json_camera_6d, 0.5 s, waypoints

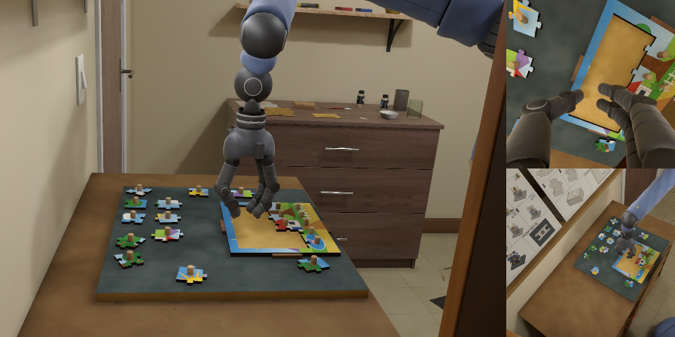R -17 82 1159, -6 95 30, 88 -9 47, 22, tips 0 -23 177, 15 22 178, -15 21 178. Base. Camera 510, 7 -95 -30
{"arm": {"position": [-0.017, 0.082, 1.159], "rotation": [-0.479, -0.293, 0.828, 0.876, -0.090, 0.474], "gripper": 0.022, "thumb": [0.000, -0.023, 0.177], "index": [0.015, 0.022, 0.178], "middle": [-0.015, 0.021, 0.178]}, "base": [0.000, 0.000, 0.000]}

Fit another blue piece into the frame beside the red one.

{"arm": {"position": [-0.087, 0.083, 1.141], "rotation": [-0.978, -0.126, 0.168, 0.198, -0.280, 0.939], "gripper": 0.023, "thumb": [0.000, -0.024, 0.177], "index": [0.015, 0.022, 0.178], "middle": [-0.015, 0.022, 0.178]}, "base": [0.000, 0.000, 0.000]}
